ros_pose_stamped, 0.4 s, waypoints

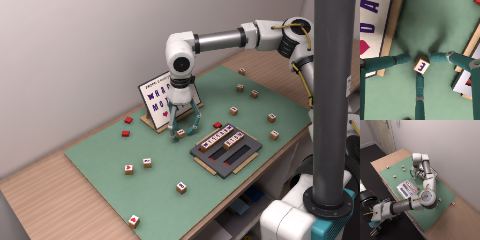R 586 -92 34, 0 0 -100, -98 20 0, 39, tips 0 -25 199, 23 13 200, -23 13 199. Base. Camera 17 447 780, 54 -52 -66, -69 -72 0
pose: {position: {x: 0.5855, y: -0.0924, z: 0.0340}, orientation: {x: -0.634, y: 0.773, z: 0.000, w: 0.000}}
gripper: {position: 0.0393}
thumb: {thumb_x: 0.0000, thumb_y: -0.0254, thumb_z: 0.1990}
index: {index_x: 0.0227, index_y: 0.0134, index_z: 0.1999}
middle: {middle_x: -0.0231, middle_y: 0.0129, middle_z: 0.1994}
base: {forward: 0.0000, left: 0.0000, turn_left: 0.000}

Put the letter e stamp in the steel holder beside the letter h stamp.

pose: {position: {x: 0.5854, y: -0.0924, z: 0.0329}, orientation: {x: -0.634, y: 0.773, z: 0.000, w: 0.000}}
gripper: {position: 0.0221}
thumb: {thumb_x: 0.0000, thumb_y: -0.0154, thumb_z: 0.1990}
index: {index_x: 0.0127, index_y: 0.0074, index_z: 0.1989}
middle: {middle_x: -0.0131, middle_y: 0.0079, middle_z: 0.1994}
